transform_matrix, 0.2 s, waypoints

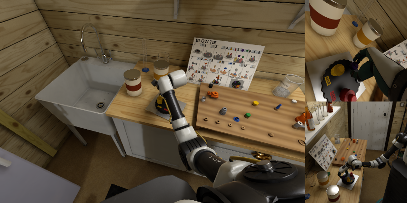R 570 -317 973, -1 -1 -100, 97 -24 -1, 32, tips 15 24 124, 24 71 125, 6 70 125, -10 43 56, -22 42 51. Base. Head -21 48. Camera 65 -32 1548, 62 -24 -75, -36 -93 0
matrix: 0.237 0.971 -0.008 0.570 0.971 -0.237 -0.008 -0.317 -0.010 -0.006 -1.000 0.973; gripper: 0.032; thumb: 0.015 0.024 0.124; index: 0.024 0.071 0.125; middle: 0.006 0.070 0.125; ring: -0.010 0.043 0.056; little: -0.022 0.042 0.051
base: 0.000 0.000 0.000
head: -0.367 0.839

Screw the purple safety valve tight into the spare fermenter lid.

matrix: -0.627 0.779 -0.002 0.572 0.779 0.627 -0.003 -0.316 -0.001 -0.003 -1.000 0.972; gripper: 0.034; thumb: 0.015 0.023 0.124; middle: 0.006 0.072 0.125; ring: -0.010 0.041 0.064; little: -0.022 0.040 0.058
base: 0.000 0.000 0.001
head: -0.364 0.838
